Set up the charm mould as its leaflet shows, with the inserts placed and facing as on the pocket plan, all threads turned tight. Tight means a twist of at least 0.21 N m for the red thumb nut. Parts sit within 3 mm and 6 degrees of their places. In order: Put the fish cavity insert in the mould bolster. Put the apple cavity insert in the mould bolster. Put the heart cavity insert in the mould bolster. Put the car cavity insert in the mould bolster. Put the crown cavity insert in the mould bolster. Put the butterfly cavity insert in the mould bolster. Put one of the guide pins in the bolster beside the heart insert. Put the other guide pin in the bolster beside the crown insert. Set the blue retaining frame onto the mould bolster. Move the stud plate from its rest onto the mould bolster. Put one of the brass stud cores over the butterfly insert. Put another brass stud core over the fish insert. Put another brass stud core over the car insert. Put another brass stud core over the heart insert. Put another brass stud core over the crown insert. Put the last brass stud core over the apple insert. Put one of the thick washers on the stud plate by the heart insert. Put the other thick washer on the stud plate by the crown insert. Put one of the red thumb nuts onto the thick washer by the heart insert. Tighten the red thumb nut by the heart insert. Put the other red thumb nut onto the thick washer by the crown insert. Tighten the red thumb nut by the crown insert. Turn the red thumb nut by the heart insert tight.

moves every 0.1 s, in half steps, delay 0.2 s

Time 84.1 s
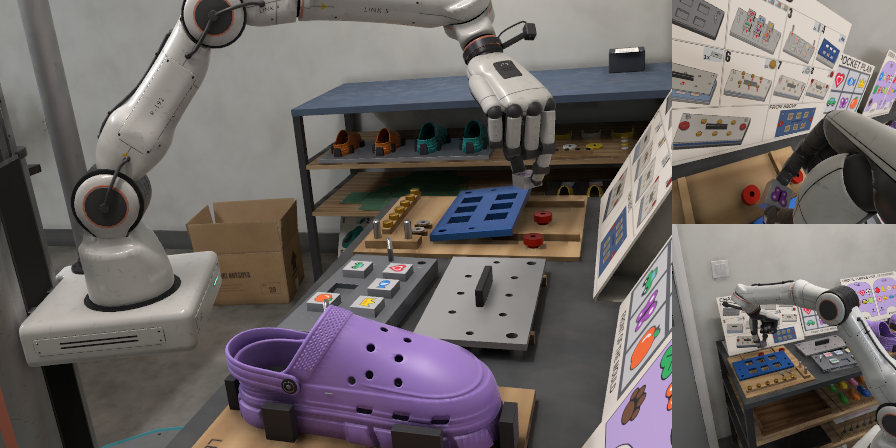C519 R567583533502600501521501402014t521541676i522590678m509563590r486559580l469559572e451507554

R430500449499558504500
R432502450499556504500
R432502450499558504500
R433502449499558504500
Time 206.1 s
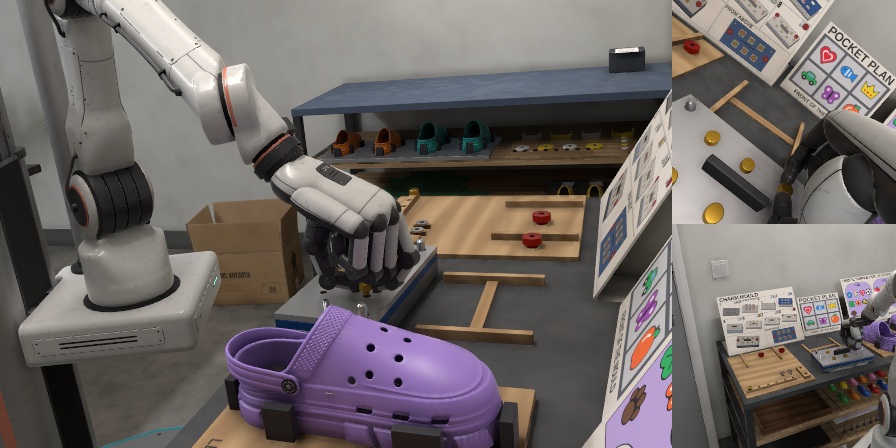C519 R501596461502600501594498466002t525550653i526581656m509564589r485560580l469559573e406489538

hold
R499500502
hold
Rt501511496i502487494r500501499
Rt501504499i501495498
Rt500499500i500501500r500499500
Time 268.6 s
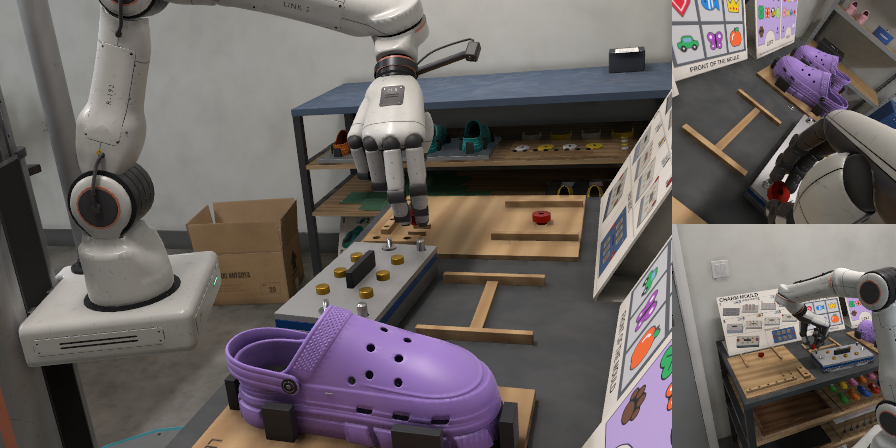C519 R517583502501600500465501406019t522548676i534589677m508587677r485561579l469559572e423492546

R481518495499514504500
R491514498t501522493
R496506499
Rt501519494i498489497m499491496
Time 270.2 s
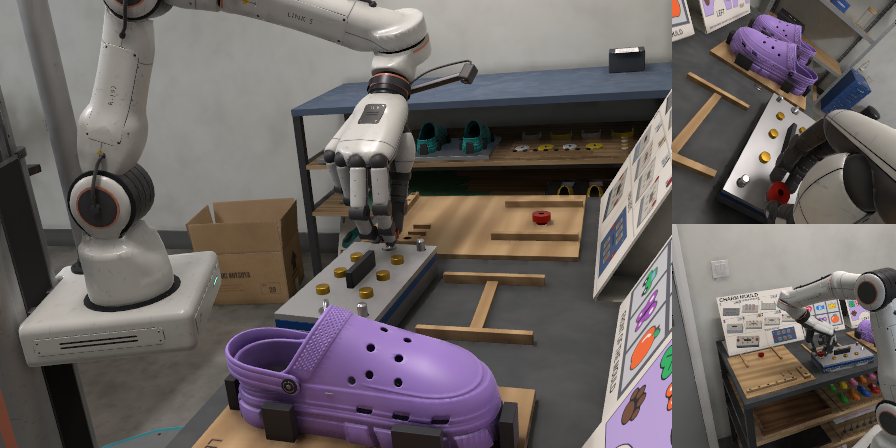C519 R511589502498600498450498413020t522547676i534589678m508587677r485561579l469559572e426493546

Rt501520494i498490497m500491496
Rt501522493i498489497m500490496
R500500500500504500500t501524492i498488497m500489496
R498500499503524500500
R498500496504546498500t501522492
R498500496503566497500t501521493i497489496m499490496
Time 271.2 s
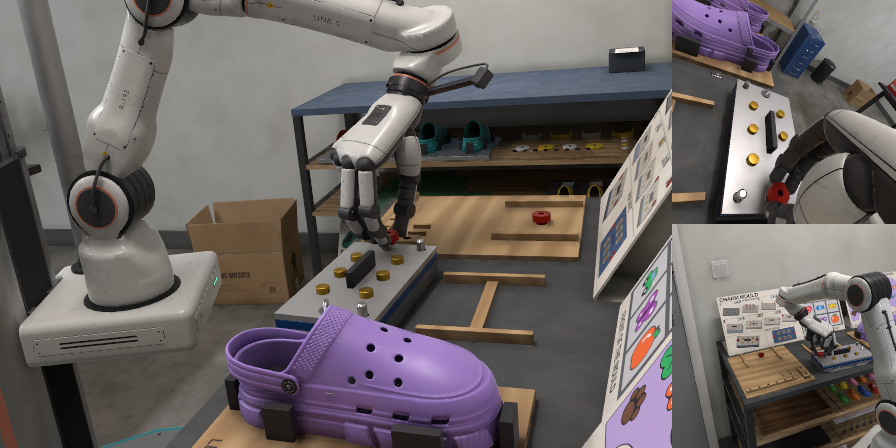C519 R511589501500600499416500446019t521547676i533588678m508586677r485561579l469559572e438498542

R497502497501586498500t501517495
R497500497503572500500
R497500497503556500500i499493498m500494498
R498500499503530500500t501517495
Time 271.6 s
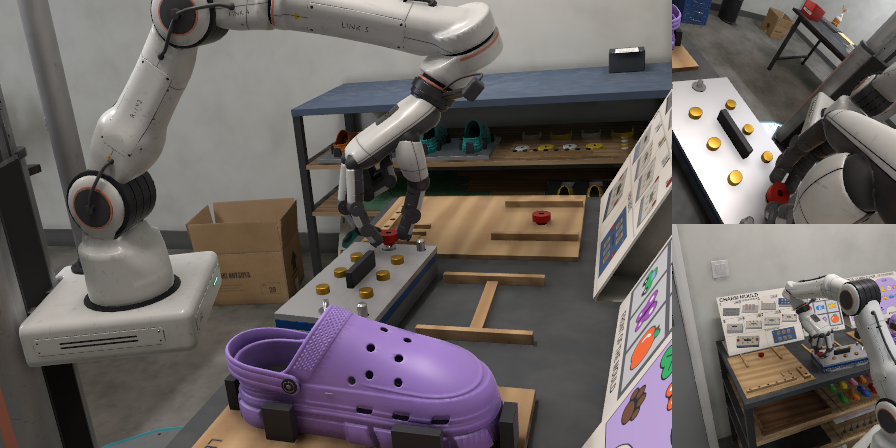C519 R511589501499600499401499514020t521546676i533588678m509586677r485561579l469559572e449507532

R498500499500510500500t502516495
hold
Rt502515496i499494498
Rt501511497i499495498m500496498
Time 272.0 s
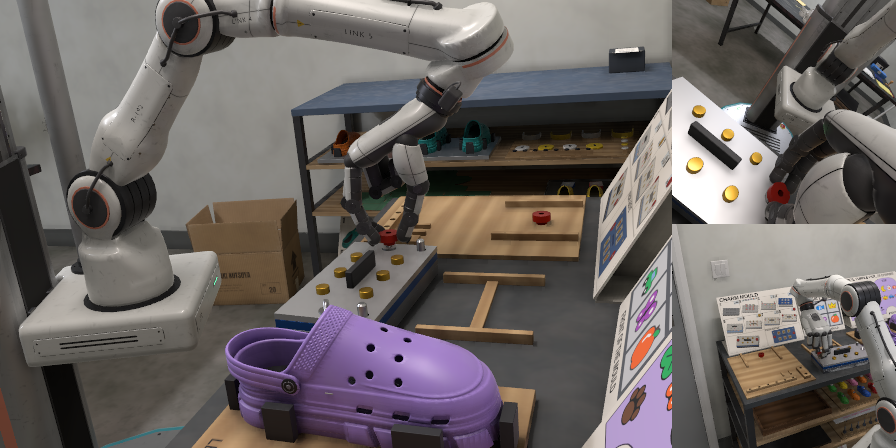C519 R511589501499600500406499533020t521546676i533588678m509587677r485561579l469559572e449508530

Rt500504499i500498499m500499499
Rt500499500i500501500m500501500
R497500500t500499500i500501500m500501500
Rt500498500i500502500m500502500
Rt500498500i500502500m500503500
Rt500495500i500505500m500505500r500499502l500499502
Ri500503500r501496504
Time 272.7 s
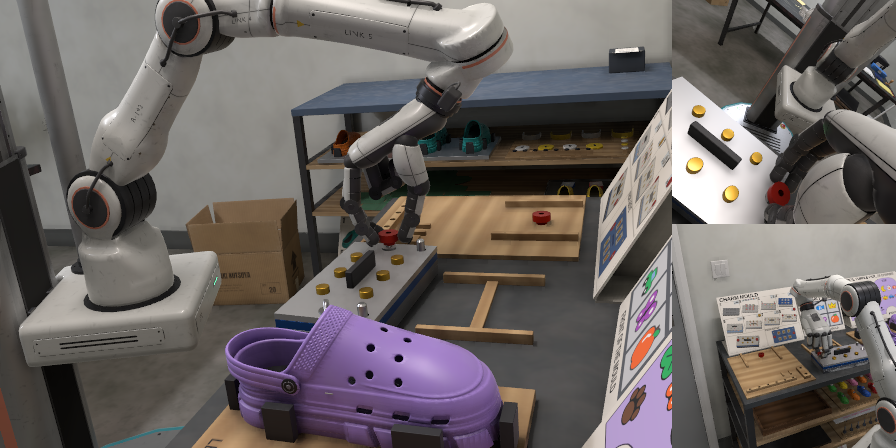C519 R511589501499600500406499533024t521544676i534590678m509589677r485561579l469559572e449508530

Ri500502500r500497509l501497507
Rt501499500r500499506l501499504
R497498500m500501500r500500504l501498508
R490494502r500500503
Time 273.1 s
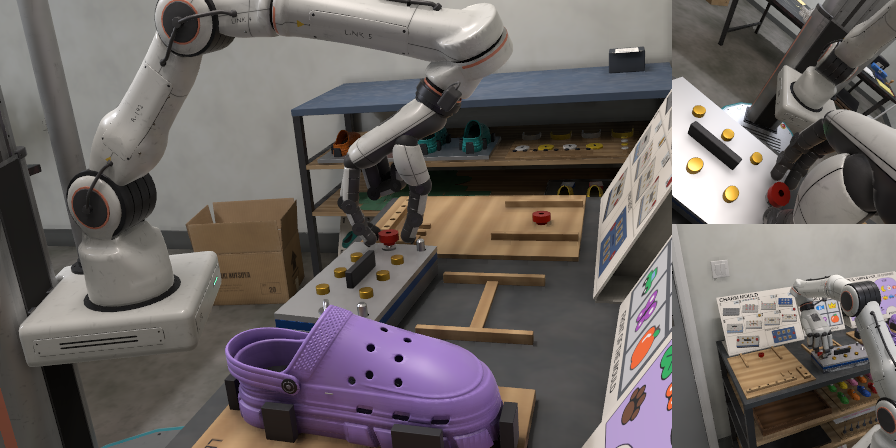C519 R511589501499600500406499533033t521539676i534593678m509593677r486557586l469557577e449508530

R482492503l501499505
R474492494i500501500r500500503
R471496485m500500501r500500503l501500502
R469498488r500500503
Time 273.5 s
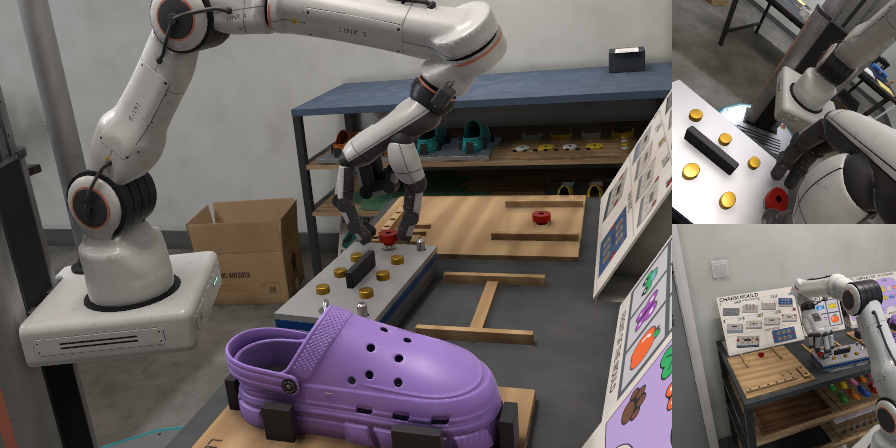C519 R508588501499600500405499533038t520534677i534594678m509594677r486557590l469555583e446506531

R467500496t501508499r500500503
R468498508t500510499
R472498519t498511498
R482498529t496510498
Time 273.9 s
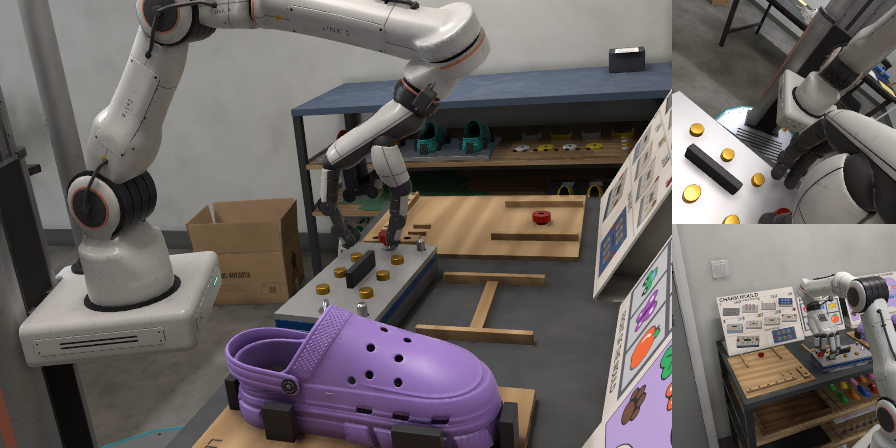C519 R503588499500600500406500533040t524533678i534594678m509594678r486557593l470555585e443503531

R494500536t494507498
R507500536t491504499
R517498529t490498500
R525500517t493495501
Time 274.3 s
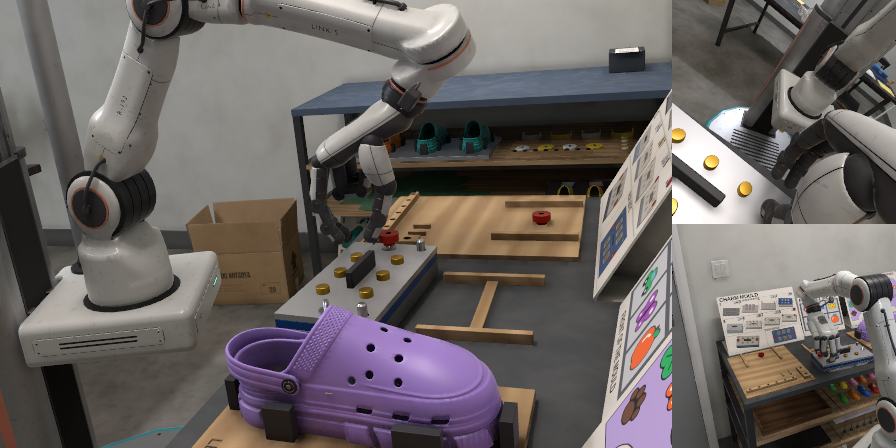C519 R500588504499600499406499534026t525547675i534594678m509594678r486557594l470555585e439501533

R529500505t495491502
R529500493t498489503
R525500482t501487503
R516500474t503488503
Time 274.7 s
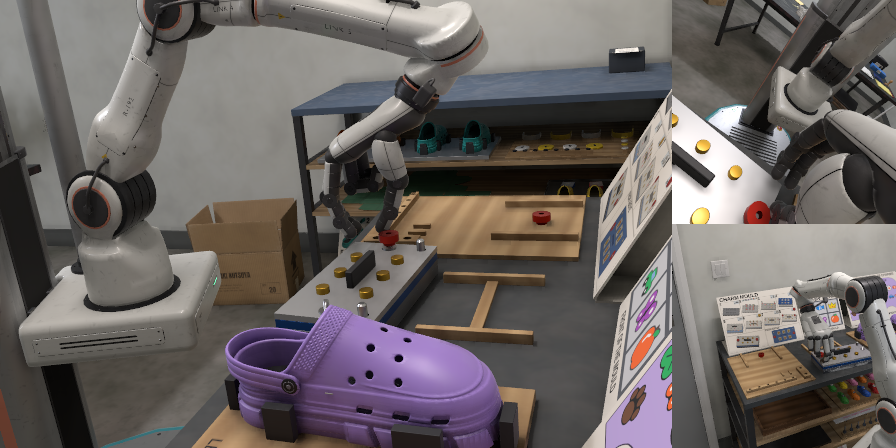C519 R506588507499600500406499533026t515547675i534594678m509594678r486557594l470555585e444503533

R505502468t506490502
R491502467t508495501
R480500471t509499500
R473498483t508503500
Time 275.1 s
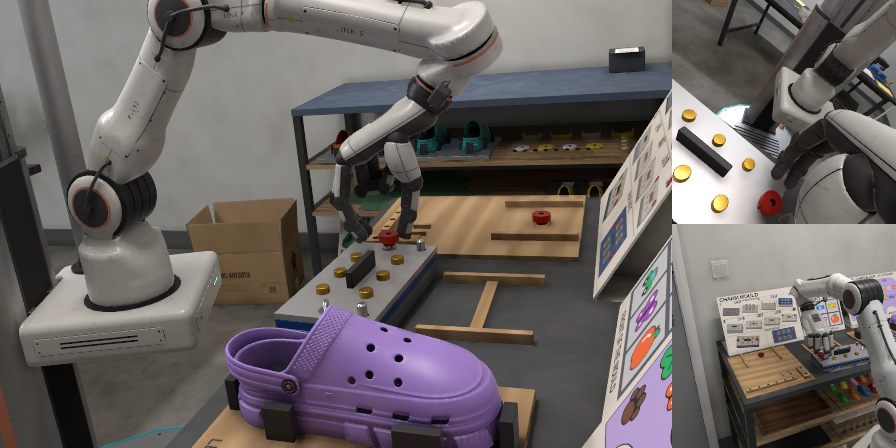C519 R508588502499600500405499533040t515533678i534594678m509594678r486557594l470555585e446505531

R469498493t506507499
R471498507t503509499
R475498518t501511498
R483498527t498511498
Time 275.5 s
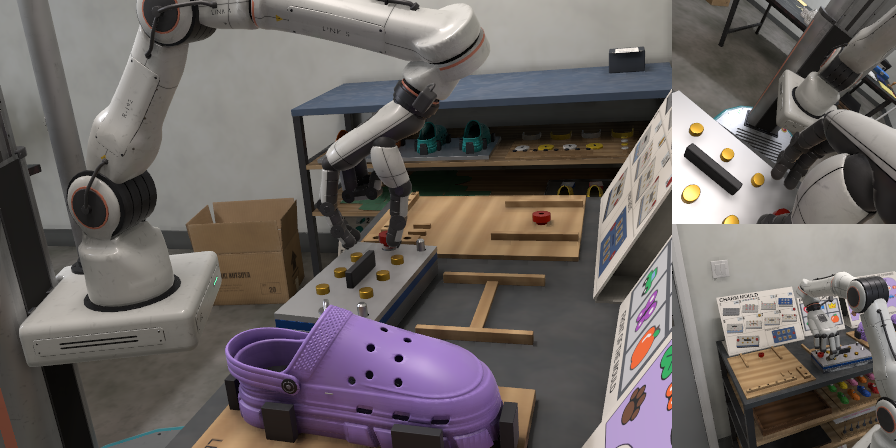C519 R503588499499600500406500533043t525530678i534594678m509594678r486557594l470555585e443503531

R492500532t495509498
R506500533t491507499
R516498531t489501500
R526498521t489496501
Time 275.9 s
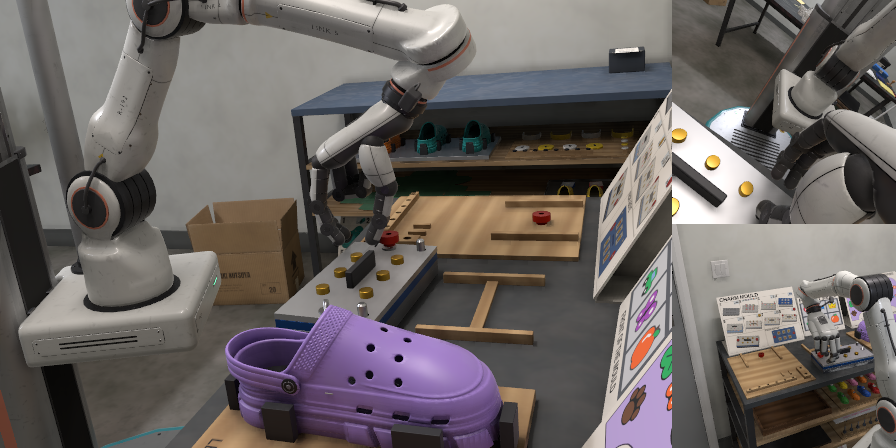C519 R500589504499600499406499534029t531544675i534594678m509594678r486557594l470555585e439501533

R531500507t491492501
R531500494t492487503
R525500482t497486503
R517500473t501486503
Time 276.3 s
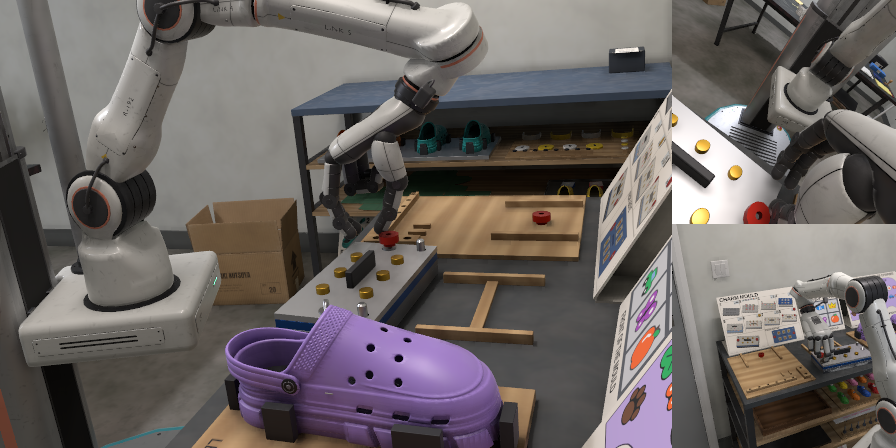C519 R505588507499600500406499533024t517549674i534594678m509594678r486557594l470555585e443502534

R505500468t505488502
R492502468t508493501
R481500472t509498501
R474498484t508503500
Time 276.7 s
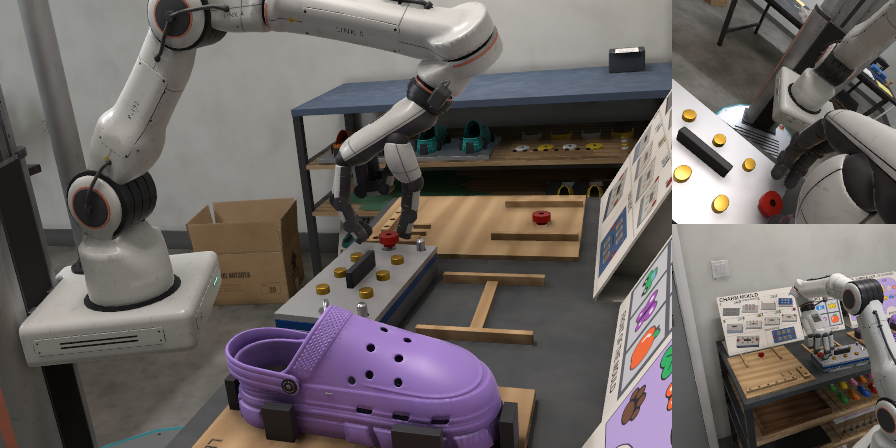C519 R508589502499600500405499533041t514532677i534594678m509594678r486557594l470555585e446505531

R469498493t506507500
R471500507t503508499
R473500517t501511499
R483498527t498511498
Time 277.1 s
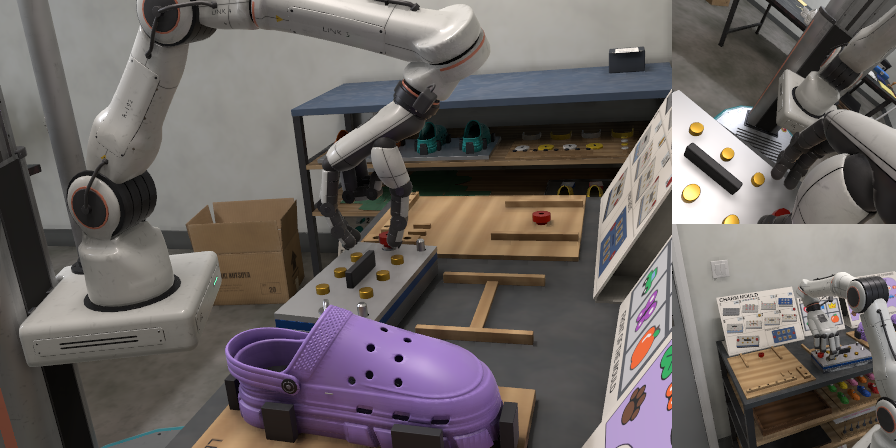C519 R503589499499600500406500533043t524529678i534594678m509594678r486557594l470555585e443503531

R494498533t495510498
R505498535t491508498
R518498532
R526498521t488497501
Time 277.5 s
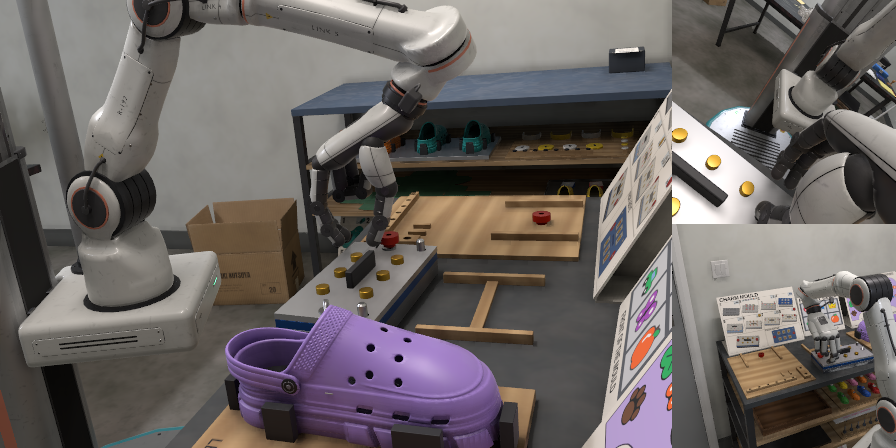C519 R500589504499600499406499534029t532544676i534594678m509594678r486557594l470555585e439501533

R531500507t491492502
R531500494t492487503
R527500483t497486503
R516500474t501486502
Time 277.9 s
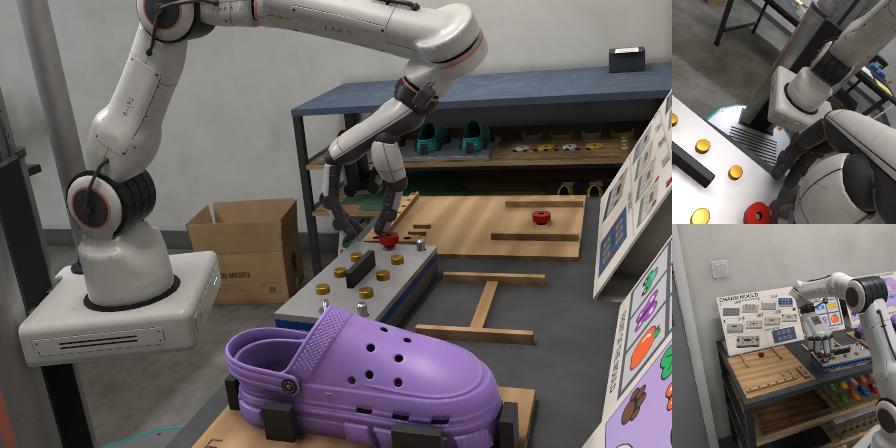C519 R505589507499600500406499533024t517549674i534594678m509594678r486557594l470555585e443502534

R505500468t505489502
R492500468t508494501
R483500473t509499501
R474500481t509503500
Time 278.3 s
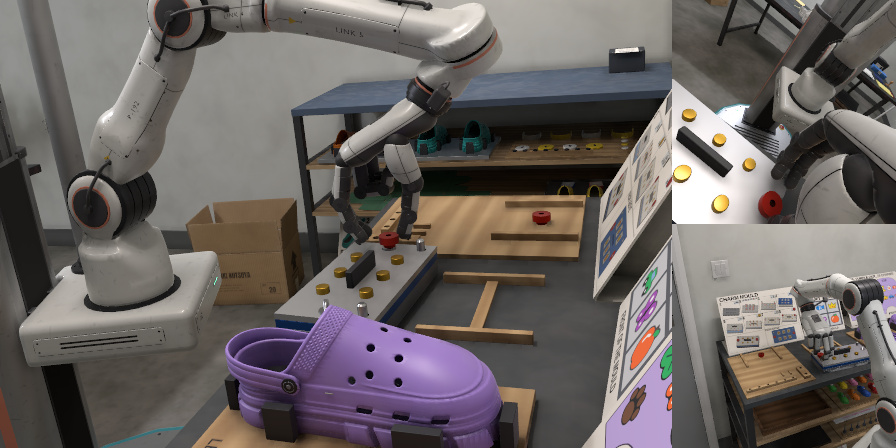C519 R508589502499600500405499533040t514532677i534594678m509594678r486557594l470555585e446505531

R469500493t507507499
R469498506t505510499
R475498518t501511499
R483498527t498512498
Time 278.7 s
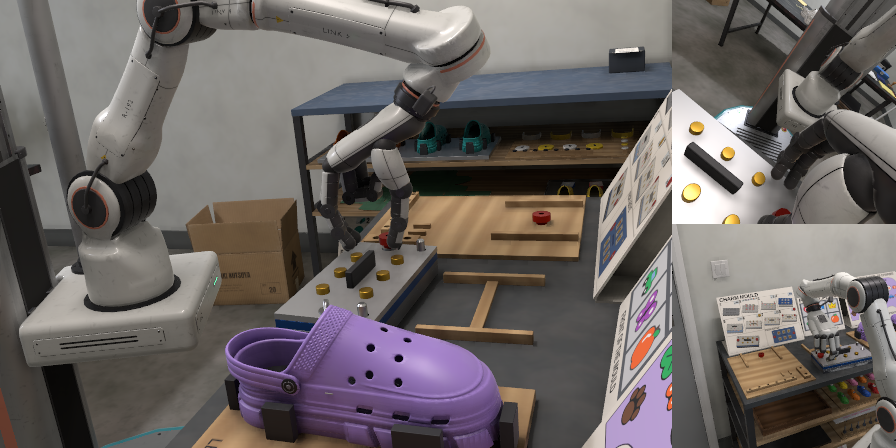C519 R502589499499600500406499533043t526530678i534594678m509594678r486557594l470555585e442502531

R492498532t495510498
R497498526t492507498
Rt489502500
Rt489498500
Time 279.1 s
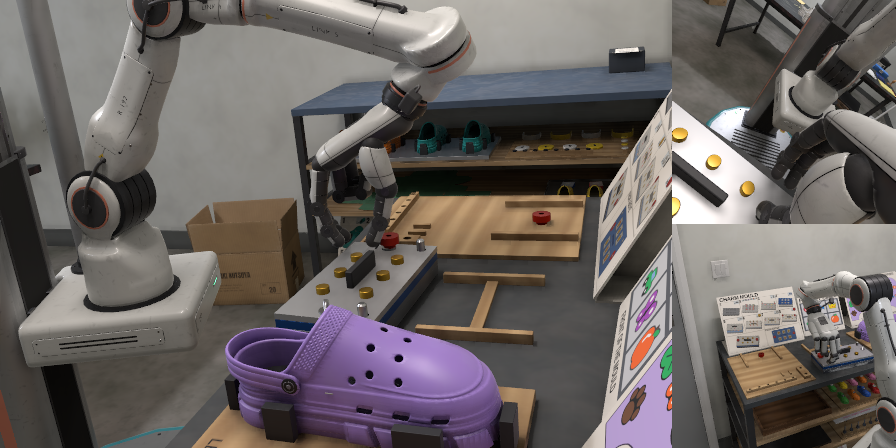C519 R500589503499600499406499534030t531543676i534594678m509594678r486557594l470555585e439501533

Rt493496501
R502500501t494495501
R508500509t496493501
R518500519t497491502
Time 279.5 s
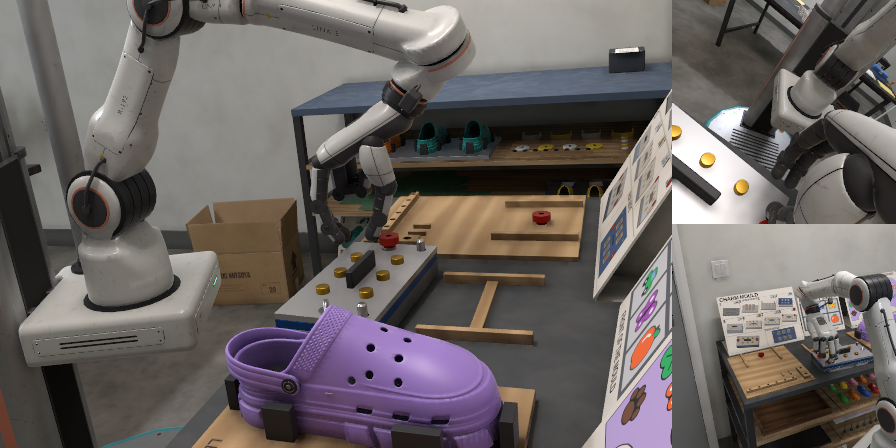C519 R500589505499600500406499533027t520546675i534594678m509594678r486557594l470555585e439501533

R526500519t496489502
R532502508t496485503
R532500495t494480503
R531500484t493473505
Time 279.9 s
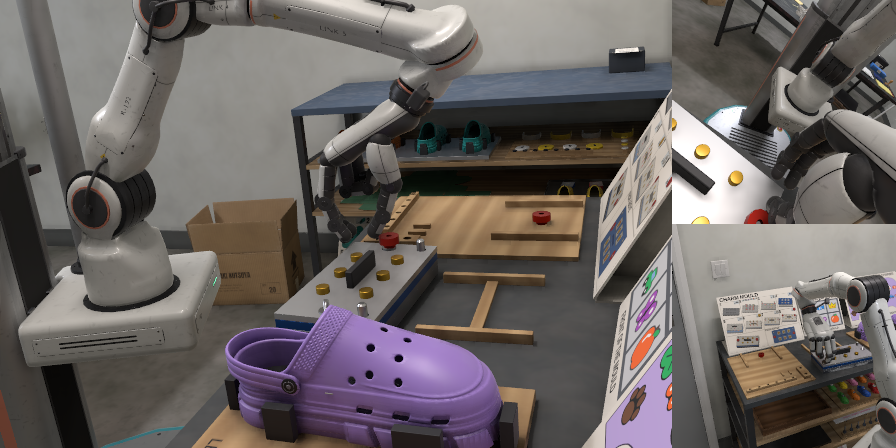C519 R503589507498600500406499534020t523553674i534594678m509594678r486557594l470555585e441502534

R526498474t493466506
R521496468t494458508
R524500470t497452509
R530504475t501446509
